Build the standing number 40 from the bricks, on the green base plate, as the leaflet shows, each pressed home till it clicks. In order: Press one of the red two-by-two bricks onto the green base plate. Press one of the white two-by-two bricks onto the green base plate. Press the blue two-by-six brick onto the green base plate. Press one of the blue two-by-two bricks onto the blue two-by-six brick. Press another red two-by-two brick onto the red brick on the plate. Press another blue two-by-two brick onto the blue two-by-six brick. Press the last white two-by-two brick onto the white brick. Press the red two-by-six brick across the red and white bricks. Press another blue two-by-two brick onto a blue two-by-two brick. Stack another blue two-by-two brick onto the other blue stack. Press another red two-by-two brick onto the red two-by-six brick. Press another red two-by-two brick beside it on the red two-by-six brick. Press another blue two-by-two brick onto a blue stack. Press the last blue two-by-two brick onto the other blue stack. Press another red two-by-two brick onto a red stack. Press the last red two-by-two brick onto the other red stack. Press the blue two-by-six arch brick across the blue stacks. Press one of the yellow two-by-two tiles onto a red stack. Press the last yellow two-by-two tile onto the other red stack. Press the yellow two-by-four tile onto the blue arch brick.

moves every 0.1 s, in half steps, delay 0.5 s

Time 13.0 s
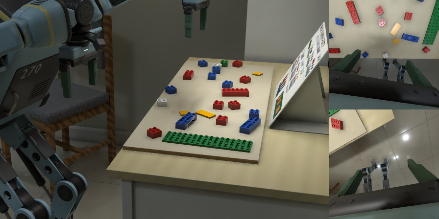C521 R442613596501600500455501411110e391570538 L524591674500600500455500411110e493552742

hold
B501498500
B504494500
B507488500
B511482500
B514477500
B516473500
B518469500
B520467500
B521465500
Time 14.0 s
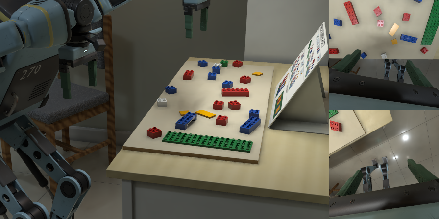C521 R443613590501600500455501411110e391570532 L524591668500600500455500411110e493552737

B522464500
B521465501
B520467501
B519470500
B517473500
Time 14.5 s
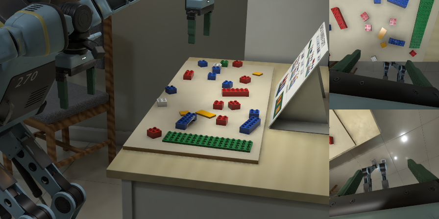C521 R444613571501600500455501411110e393570513 L526591648500600500455500411110e495552717

B514477500
B510482500
B507487500
B504493500
hold
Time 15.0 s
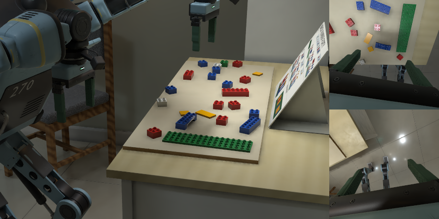C521 R446613550501600501455501411110e395570492 L528591628500600500455500411110e497552697

hold
hold
hold
hold
hold
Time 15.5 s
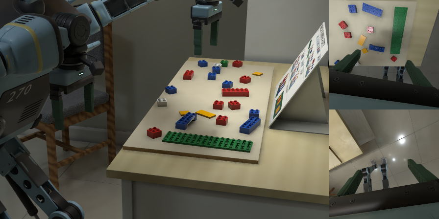C521 R446613543501600501455501411110e395570485 L528591621500600501455500411110e497552690

hold
L478506496500502500460
L455514491500506500460
L435528486500512500460
L421540483500516500500
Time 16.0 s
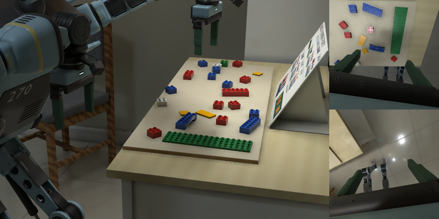C521 R446613543501600500455501411110e395570486 L528591621500600500455500411110e497552690

L415554482500520500500
L419562483500522502460e502508506
L427572485500524502460
L433580485498524502473
L443588488498524502500
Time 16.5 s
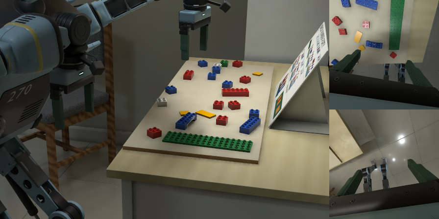C521 R446613543501600500455501411110e395570485 L515597619501600500448501415102e497553693

L455594491500524500500
L465596492500522500500e515534483
L474592494500518500500e515536483
L484582497500514500500e513536489
L492570501500512502500e509530489
